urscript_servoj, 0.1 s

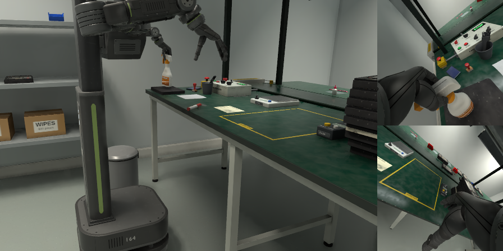R joints 97 136 -84 136 -95 65 -163, 255 -481 1039, 0 0 -100, 97 -26 0, 81, tips 13 -10 103, 18 89 104, 3 90 105, -11 90 102, -24 88 86. L joints 57 90 -60 84 87 -50 10, 481 585 982, 0 -5 -100, -97 -26 1, 17, tips 11 -26 104, 16 -56 105, 4 -54 105, -10 -49 102, -23 -52 92. Torso joints 716. Camera -255 -1441 1088, 39 88 -27, 91 -41 1
servoj([1.6873, 2.3709, -1.4577, 2.3799, -1.6617, 1.1415, -2.8470]) # right
rq_move(0) # right
set_thumb([0.013, -0.010, 0.103]) # right
set_index([0.018, 0.089, 0.104]) # right
set_middle([0.003, 0.090, 0.105]) # right
set_ring([-0.011, 0.090, 0.102]) # right
set_little([-0.024, 0.088, 0.086]) # right
servoj([0.9988, 1.5793, -1.0556, 1.4621, 1.5218, -0.8792, 0.1816]) # left
rq_move(201) # left
set_thumb([0.011, -0.026, 0.104]) # left
set_index([0.016, -0.056, 0.105]) # left
set_middle([0.004, -0.054, 0.105]) # left
set_ring([-0.010, -0.049, 0.102]) # left
set_little([-0.023, -0.052, 0.092]) # left
set_torso([0.716])

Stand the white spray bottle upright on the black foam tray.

servoj([1.6877, 2.3720, -1.4592, 2.3786, -1.6614, 1.1402, -2.8493]) # right
servoj([0.9641, 1.5804, -1.0857, 1.4341, 1.6090, -0.8023, 0.1392]) # left
rq_move(248) # left
set_thumb([0.012, -0.043, 0.098]) # left
set_index([0.017, -0.045, 0.102]) # left
set_middle([0.004, -0.050, 0.103]) # left
set_ring([-0.010, -0.047, 0.100]) # left
set_little([-0.023, -0.051, 0.092]) # left
